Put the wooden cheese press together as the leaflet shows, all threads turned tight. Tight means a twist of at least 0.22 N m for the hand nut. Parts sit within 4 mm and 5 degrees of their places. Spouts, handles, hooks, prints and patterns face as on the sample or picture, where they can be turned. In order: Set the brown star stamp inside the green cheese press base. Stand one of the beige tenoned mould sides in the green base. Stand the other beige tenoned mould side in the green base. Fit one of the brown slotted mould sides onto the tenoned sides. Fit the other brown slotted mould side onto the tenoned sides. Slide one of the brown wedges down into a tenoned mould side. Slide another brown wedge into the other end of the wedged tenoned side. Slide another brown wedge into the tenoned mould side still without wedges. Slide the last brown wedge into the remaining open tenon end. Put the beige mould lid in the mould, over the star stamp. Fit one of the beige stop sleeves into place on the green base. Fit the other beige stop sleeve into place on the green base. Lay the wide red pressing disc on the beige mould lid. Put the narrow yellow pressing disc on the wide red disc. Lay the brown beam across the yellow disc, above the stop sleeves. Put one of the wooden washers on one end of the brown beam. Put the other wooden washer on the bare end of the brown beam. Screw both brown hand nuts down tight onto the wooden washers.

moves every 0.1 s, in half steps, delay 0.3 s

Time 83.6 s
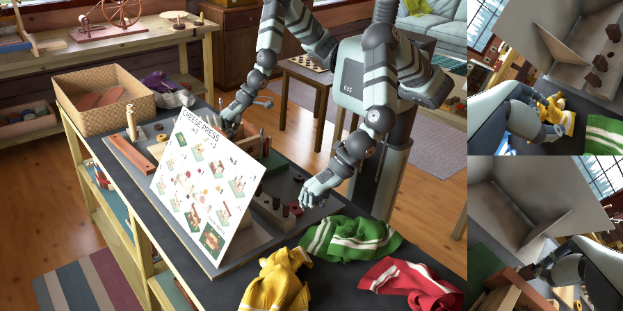C533 R499661530495600498413494451000t512535604i514544606m506537557r492535551e537562588 L552662442500600500595500530023t513486604i513436605m505463562r492466556e594570494

R502500502t501508497i501492497
R502512502t501509497i501490496m500500499r500500499
R502520502t502511497i502490496m500500498r500500498
R503526503t501507498i501492497
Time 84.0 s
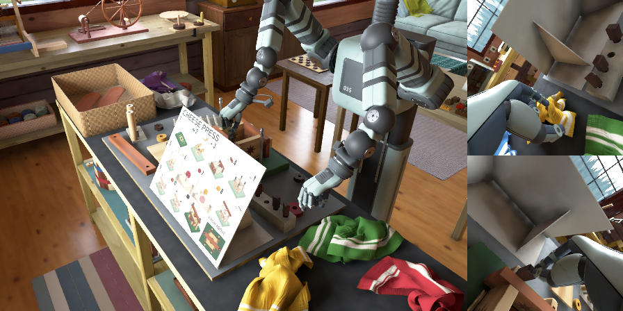C533 R499659531496600499413496451000t512534604i514542605m506537557r492535550e538561589 L552662442500600500595500530023t513486604i513436605m505463562r492466556e594570494

R505534505
R503540505r500500501
R503542505m500500501
R503534505i502489496
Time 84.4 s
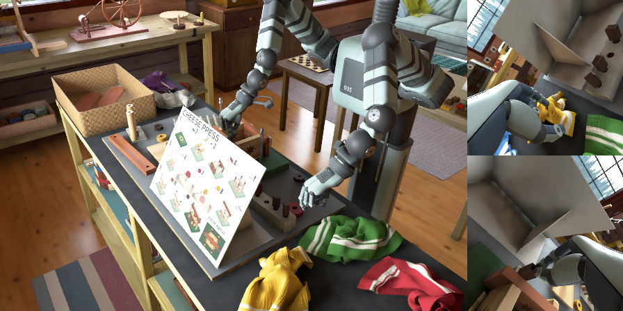C533 R499661531494600498413494451000t511537604i514545606m506537555r492535549e537562587 L552662442500600500595500530023t513486604i513436605m505463562r492466556e594570494

R505522505
R506504507e493506504
R503490505
R501478504
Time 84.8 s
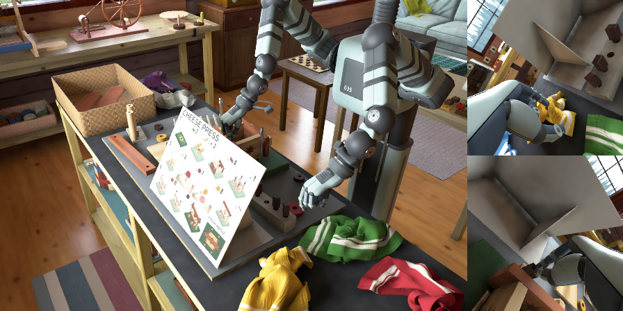C533 R499665530494600498413494451000t511537604i514545606m506537556r492535550e535564586 L552662442500600500595500530023t513486604i513436605m505463562r492466556e594570494

R502470502t502507498
R504476501t502508497i502490496
Rt502509497i502489496m500500499r500500499
Rt502511496i502488495m500501498r500501498
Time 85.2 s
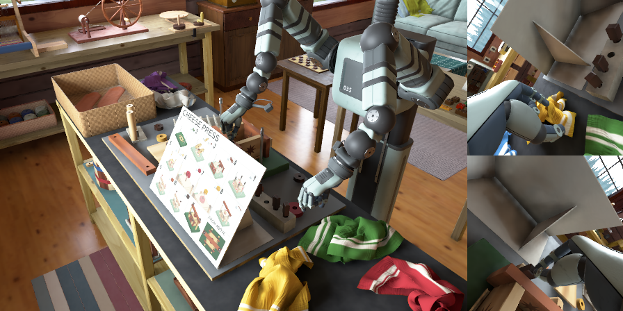C533 R499663531496600499413496451000t512535604i514543605m506537556r492535550e536563588 L551662442500600500595500530023t513486604i513436605m505463562r492466556e594570494

Ri501487495
Rm500501498
Rt502507498i500491497m500500498r500501498
R503486495500496500500t502504498i501495498m500500499r500500499 L494502511500500502500
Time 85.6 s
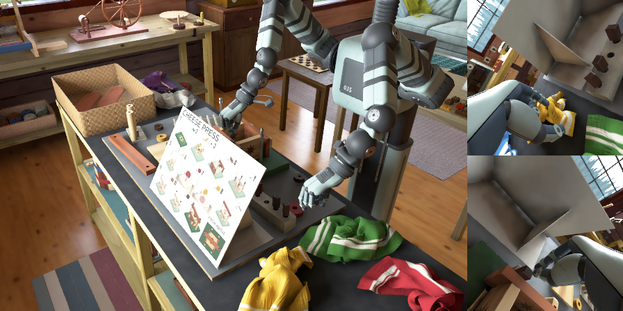C533 R499660531496600499413496451000t512535604i515542605m506537555r492535549e537561589 L552662442500600500595500530023t513486604i513436605m505463562r492466556e594570494

R506466482500488500500t501494500i499507501m500499503r500499503 L477506528505500503500e504498499
R508444472500474498500t501483500i498522502m500500505r500499504 L459510548511500504500e502498500
R508428461502460498500t501481500i498525502m500498507r500497506 L444510562515500505500e503498495
R509420459502452498500i498523500m500499506r500498506 L436512572518500506500e496506499
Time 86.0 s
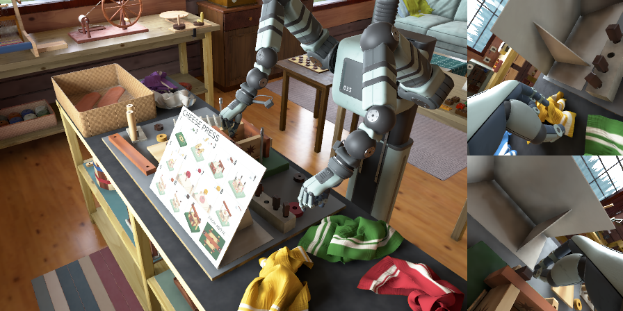C533 R499658530496600499414496450000t511533605i515541605m506538553r492536547e538560590 L551663444500600500595500530023t513486604i513436605m505463562r492466556e594570494

R509420457502446498500i499511498m500500505r500499504 L433512574520500508500
R509420457502446498500i499503498 L441514566518500506500m500500501
R509422457502450498500t500499500 L454514551511500504500e491512498
R509426459502458498500t500501500i500498499r500500501 L471512535507500503500e496508493
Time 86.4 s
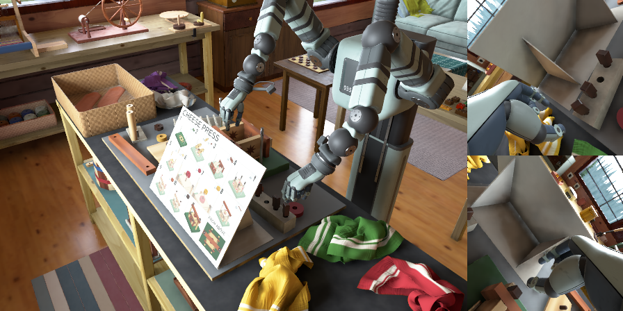C533 R501644522498600499432498427022t512515605i513564607m506536561r492533554e540557597 L539665457496599512595500530023t513486604i513436605m505463562r492466556e594570495

R511440467502470498500t500501500 L489504517e501504494
R509460477500482500500 Le499502496
R506482490500492500500
hold
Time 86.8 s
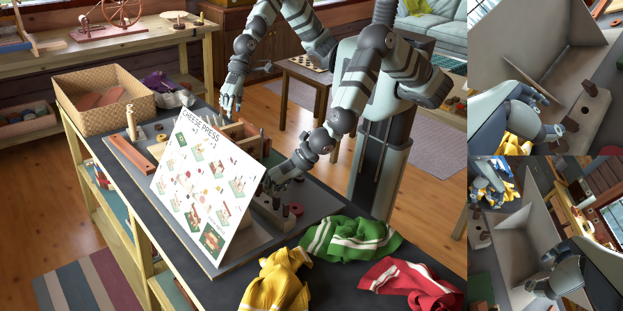C533 R502630514500600499457499410025t512514605i513565605m506537562r492534555e541556598 L530668467494598520595500530023t513486604i513436605m505463563r492466556e593571495

hold
hold
hold
R502498502
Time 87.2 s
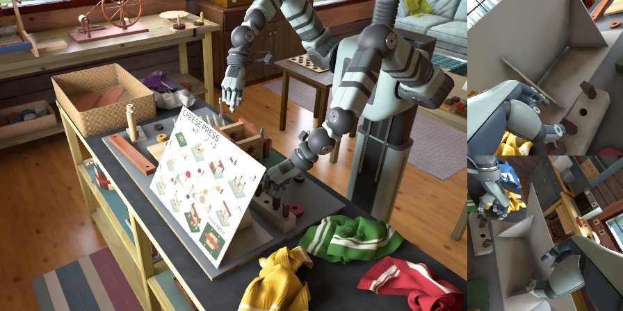C533 R503625511500600500465500406023t513515604i513564605m506537562r492534556e541556596 L530668467494598520595500530023t513486604i513436605m505463563r492466556e593571495

L504498499
hold
hold
hold
L505502503500490500500t500496500i500503500
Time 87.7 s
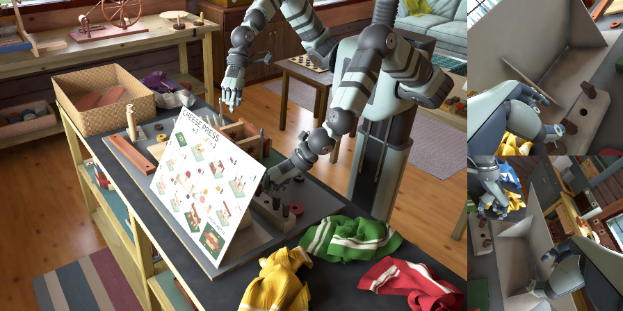C533 R502625511500600500465500406023t513515604i513564605m506537562r492534556e541556596 L530668467494598520595500530023t513486604i513436605m505463563r492466556e593571495

L510506506500480500500t500495500i500505500e502494510
L510508508500472500500e508488507
L512510508500470500500t500496499i500504499m500500499e509490502
L510516506500476500500t501484496i502516496m500500498r500500498e503498495
L507526505500486500500t499500500i499500500m501500500r500500499e494510491
